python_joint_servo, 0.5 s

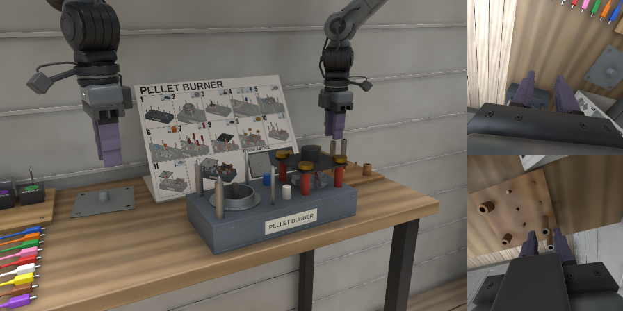R joints 79 48 -123 88 -48 -6 45, 444 -345 104, 0 0 -100, 100 -9 0, 30. L joints 81 63 -122 132 -61 -29 70, 258 279 187, 0 0 -100, 99 12 0, 36. Torso joints 663. Base. Camera -367 312 373, 88 -37 -31, -40 -92 -3
right.servo_j([1.373, 0.830, -2.146, 1.527, -0.845, -0.102, 0.792])
right.gripper.move(0.030)
left.servo_j([1.409, 1.091, -2.127, 2.304, -1.059, -0.505, 1.220])
left.gripper.move(0.036)
torso.move(0.663)
base.move(0.000, 0.000, 0.000)

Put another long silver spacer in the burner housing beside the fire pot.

right.servo_j([1.296, 0.783, -2.144, 1.434, -0.785, -0.096, 0.763])
